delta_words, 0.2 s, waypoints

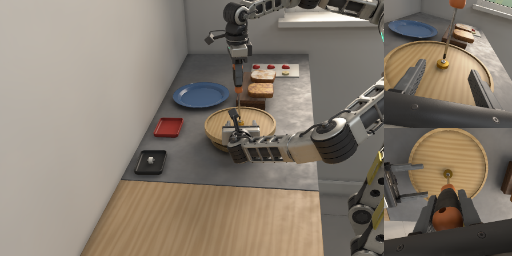R 102 601 1330, 0 100 0, -7 0 100, 33. L 104 729 1255, 10 18 98, 99 -1 -10, 70. Base. Camera 1686, -4 50 86, 100 7 0

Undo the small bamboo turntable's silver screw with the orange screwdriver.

R away 1 cw 30 close 10 B500500500
